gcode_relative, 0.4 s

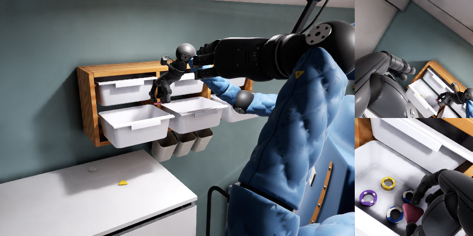R 631 -320 1534, 6 25 -97, 77 -63 -12, 17, tips 17 23 108, 26 68 110, 6 45 67, -13 42 59. L 348 111 1761, 16 -95 -27, -99 -16 -2, 96, tips 17 13 122, 29 -106 124, 6 -107 125, -18 -107 121. Camera 317 676 1827, 22 -92 -32, -97 -24 0

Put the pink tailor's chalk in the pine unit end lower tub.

T1 G91 G1 X44.4 Y13.4 Z-25.0 A-0.4 B1.9 C-9.8 S1.7
T1 M100 (thumb) -0.7 1.3 -0.2
T1 M100 (index) -1.0 -1.9 -1.2
T1 M100 (middle) 0.0 0.0 -1.6
T1 M100 (ring) 0.1 0.5 -1.1
T2 G91 G1 X-0.1 Y0.7 Z0.0
